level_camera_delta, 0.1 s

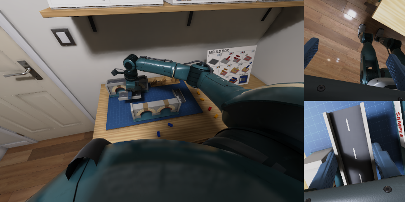R -138 452 437, -21 98 -2, -14 -2 99, 55. L -390 217 31, 0 100 0, 90 0 44, 110. Base. Head -26 50. Camera 1409, 0 77 64, 100 0 0

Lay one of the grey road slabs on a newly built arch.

R544475467499497500492 L500500500500500500500 B500500500 E500499
